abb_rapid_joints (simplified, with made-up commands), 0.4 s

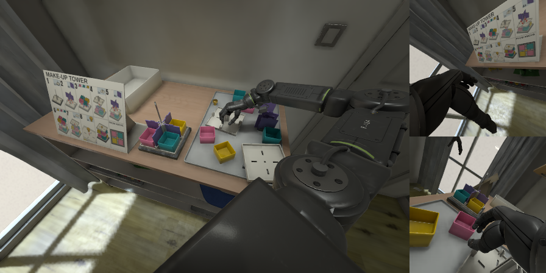R joints 71 96 -88 97 147 -51 -69, 416 -411 98, 5 34 -94, 70 66 27, 20, tips 13 23 105, 20 55 105, 6 56 105, -8 34 55, -18 33 50. L joints -24 127 29 118 89 -50 57, 503 263 248, 0 0 -100, -100 0 0, 81, tips 13 10 103, 18 -89 104, 3 -90 105, -11 -90 102, -24 -88 86. Torso joints 699. Base. Head -38 49. Camera 114 -49 526, 52 -40 -75, -61 -79 0
T_ROB_R: MoveAbsJ [71.4,96.0,-88.3,97.1,147.2,-51.3,-68.6], v10, fine, tool0;
T_ROB_R: g_MoveTo 20.3;
T_ROB_R: Set_thumb [12.6,22.7,104.7];
T_ROB_R: Set_index [19.9,55.4,105.2];
T_ROB_R: Set_middle [5.8,55.9,104.7];
T_ROB_R: Set_ring [-8.1,33.6,55.1];
T_ROB_R: Set_little [-18.0,32.6,50.0];
T_ROB_L: MoveAbsJ [-24.4,127.1,29.5,118.2,88.6,-49.9,56.7], v10, fine, tool0;
T_ROB_L: g_MoveTo 80.6;
T_ROB_L: Set_thumb [12.7,10.3,103.3];
T_ROB_L: Set_index [17.8,-89.0,104.3];
T_ROB_L: Set_middle [3.3,-89.5,105.3];
T_ROB_L: Set_ring [-10.6,-90.1,102.1];
T_ROB_L: Set_little [-23.7,-87.9,85.7];
Set_torso [698.9];
Set_base [0.0,0.0,0.0];
Set_head [-37.9,48.9];

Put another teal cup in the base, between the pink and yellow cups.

T_ROB_R: MoveAbsJ [74.1,108.0,-93.3,96.0,142.8,-55.4,-65.0], v300, fine, tool0;
T_ROB_R: g_MoveTo 20.0;
T_ROB_R: Set_thumb [12.6,22.8,104.1];
T_ROB_R: Set_middle [5.7,56.0,104.7];
T_ROB_R: Set_ring [-8.1,33.8,54.9];
T_ROB_R: Set_little [-17.8,32.7,50.0];
T_ROB_L: MoveAbsJ [-24.6,127.2,29.4,118.2,88.5,-49.7,56.8], v10, fine, tool0;
Set_torso [700.0];
Set_head [-37.8,48.9];
